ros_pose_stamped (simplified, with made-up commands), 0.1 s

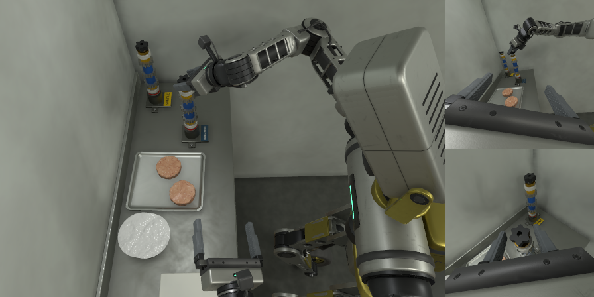R 528 -348 265, 75 -34 -57, -42 -91 -1, 56. L 370 68 265, 25 -97 -7, -89 -20 -41, 110. Base. Camera 344 304 930, 6 -54 -84, -99 -11 0
right_pose: {position: {x: 0.5282, y: -0.3481, z: 0.2650}, orientation: {x: 0.866, y: -0.190, z: 0.453, w: 0.096}}
right_gripper: {position: 0.0557}
left_pose: {position: {x: 0.3701, y: 0.0679, z: 0.2645}, orientation: {x: 0.469, y: -0.561, z: 0.615, w: 0.294}}
left_gripper: {position: 0.1100}
base: {forward: 0.0000, left: 0.0000, turn_left: 0.000}

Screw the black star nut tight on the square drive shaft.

right_pose: {position: {x: 0.5283, y: -0.3481, z: 0.2660}, orientation: {x: 0.867, y: -0.187, z: 0.451, w: 0.101}}
left_pose: {position: {x: 0.3700, y: 0.0680, z: 0.2646}, orientation: {x: 0.469, y: -0.561, z: 0.615, w: 0.294}}
base: {forward: -0.0002, left: 0.0000, turn_left: 0.000}
